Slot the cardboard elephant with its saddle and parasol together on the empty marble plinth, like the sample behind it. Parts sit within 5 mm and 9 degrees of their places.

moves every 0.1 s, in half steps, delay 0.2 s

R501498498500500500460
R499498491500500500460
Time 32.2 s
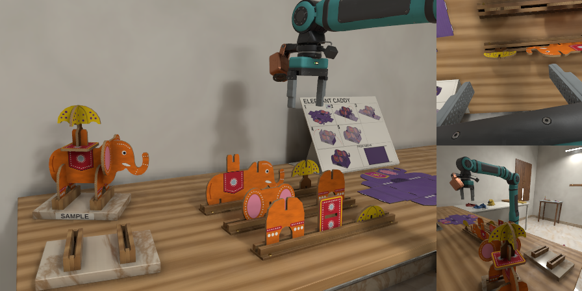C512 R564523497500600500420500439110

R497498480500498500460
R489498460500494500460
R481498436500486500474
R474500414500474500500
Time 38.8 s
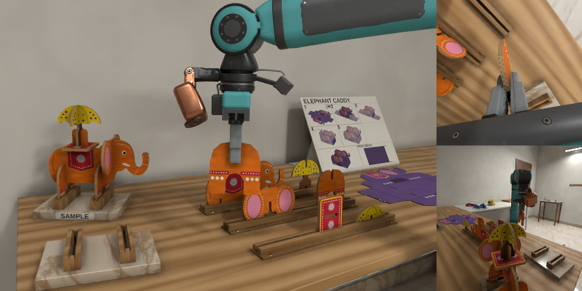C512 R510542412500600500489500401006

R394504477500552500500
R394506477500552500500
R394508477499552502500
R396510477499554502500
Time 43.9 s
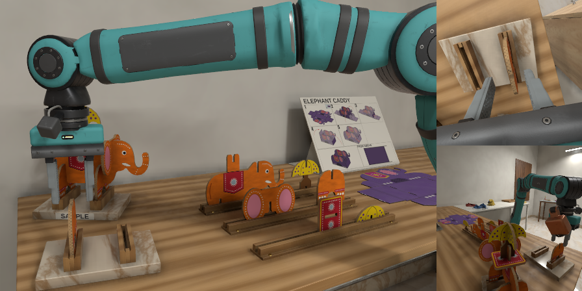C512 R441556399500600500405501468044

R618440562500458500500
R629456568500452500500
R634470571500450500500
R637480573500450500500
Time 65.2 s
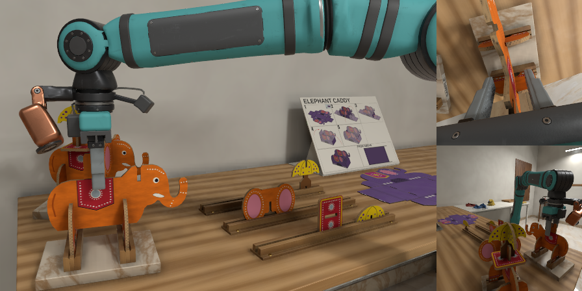C512 R451551402500600500531500405044

R509414503
R522426510
R541440521
R567460537500498500500
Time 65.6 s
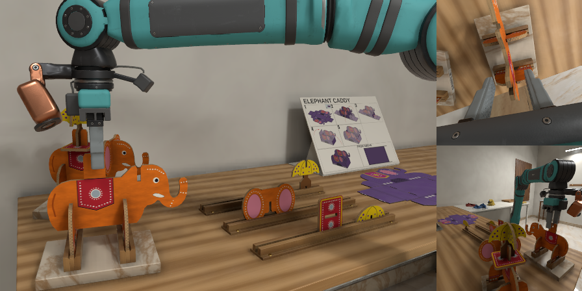C512 R451540402500600500531500405044

R594480553500494500500
R617498563500492500500
R629514572500492500500
R635524574500492500500
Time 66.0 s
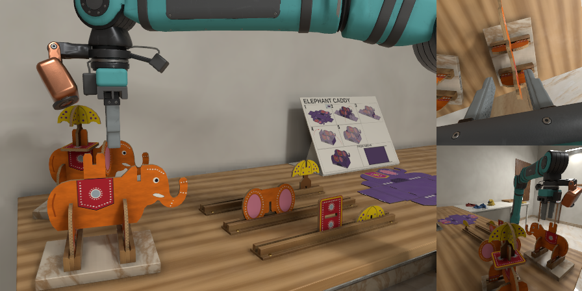C512 R459533407500600500532500405044

R634532576502492501500
R632536575502492501500
R632540575502492501500
R633542573500492500500
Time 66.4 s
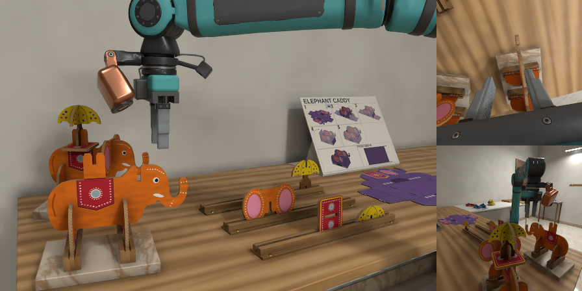C512 R478536418500600500536500407044

R633546573500492500500
R633548573500492500500
R631552573501490498500
R627558571501490498500
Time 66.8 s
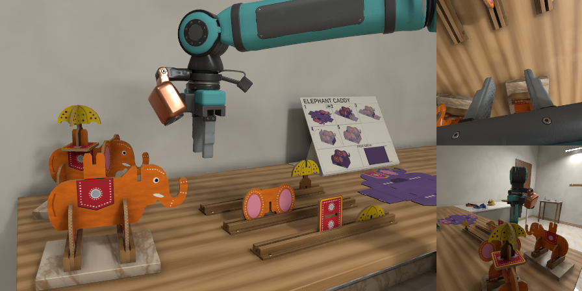C512 R498543429499600500540500408044

R622566569501492498500
R610574561500492500500
R591580550
R564582534
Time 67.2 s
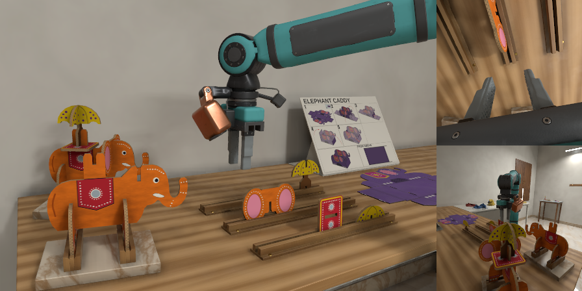C512 R518552440500600500545500411044

R539582521503498499500
R519576511
R508566503
R503552499
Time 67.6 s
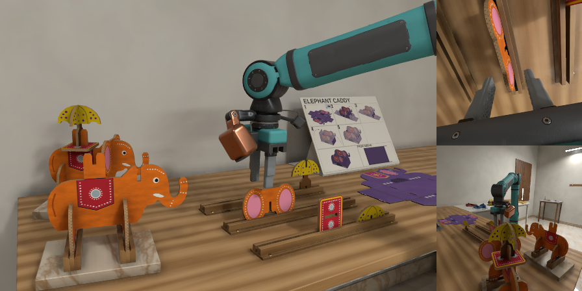C512 R530565447500600500547500412044

R503536499
R503522499
hold
hold
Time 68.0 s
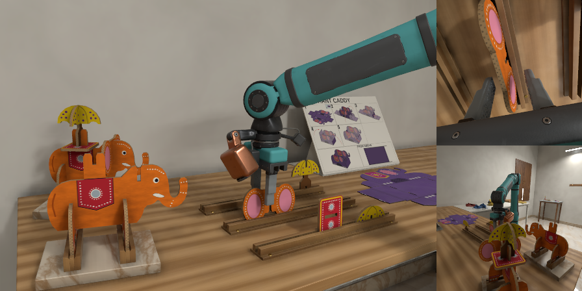C512 R530575447500600500547500412044

hold
hold
R500498500500500500460
R500498500500500500460
R502498501500500500462
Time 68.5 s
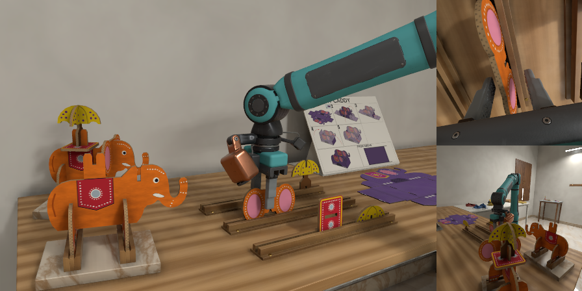C512 R530576447500600500547500412044

R503496499
hold
hold
R503492499
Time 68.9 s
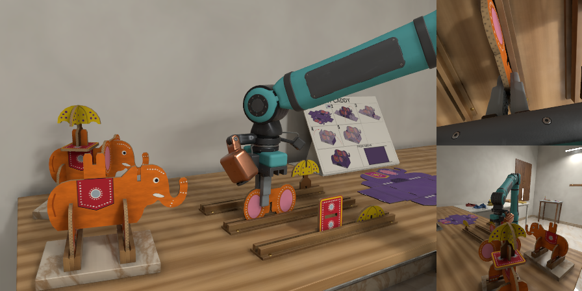C512 R530576448500600500547500412006

R503482499
R501460498
R501432498499502502500
R499410497500510500500
R495400496500522500500
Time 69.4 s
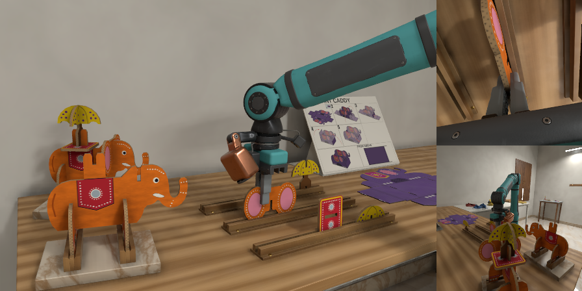C512 R530574447500600500547500412006

R488402491500534500500
R481406489500542500500
R472412484500548500500
R465414479500552500500
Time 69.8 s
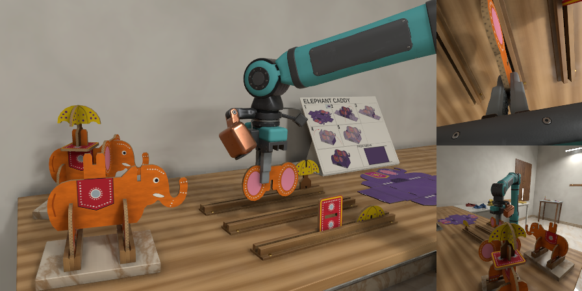C512 R529560447500600500539500408006

R458420474500552500500
R451424472500552500500
R448432468500552500500
R442438466498554499500
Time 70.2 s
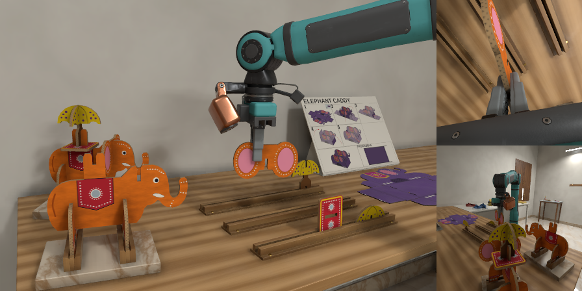C512 R524547444500600500514500401006

R436442464499554502500
R433446461499554502500
R429452460500552500500
R429458460500552500500
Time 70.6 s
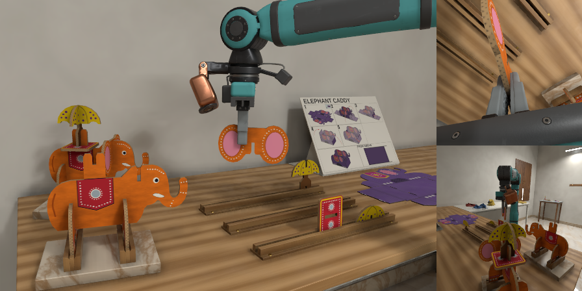C512 R515537440501600500486500401006

R428462459500552500500
R426468458499554502500
R424470458499554502500
R423476455499554502500
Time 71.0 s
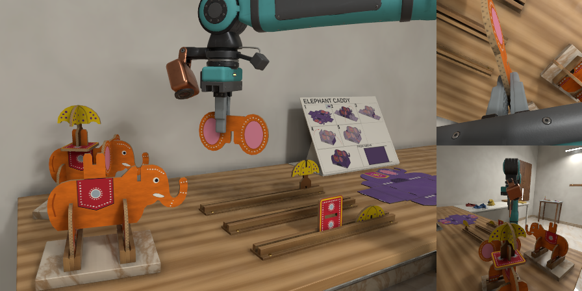C512 R504531434501600500459500409006

R423478455498552499500
R423482455500552500500
R422486457500552500500
R421492454500554500500
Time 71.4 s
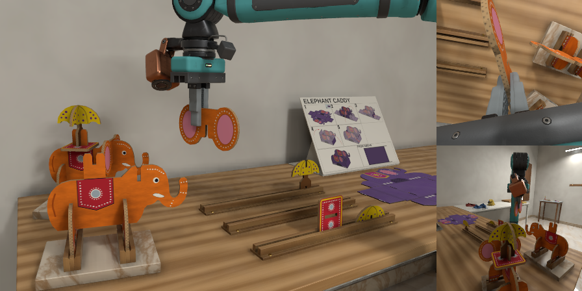C512 R492527427500600500434500424006

R423498455500552500500
R424504458499550502500
R429512460499544502500
R434520464499538502500
